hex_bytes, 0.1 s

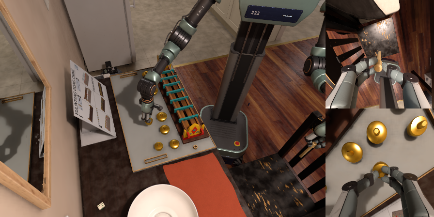R -78 957 719, -1 100 0, -37 -1 -93, 4, tips 0 -10 145, 12 12 146, -12 10 146. L 655 832 480, 0 100 0, -100 0 4, 6, tips 0 12 145, 12 -12 146, -12 -11 146. Base. Camera 1800, 0 77 63, 100 0 0

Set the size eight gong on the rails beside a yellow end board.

7FE7FA7EF800800800FFF800800800800800800800800800800800800800800800FFF800800800800800800800800800800800800
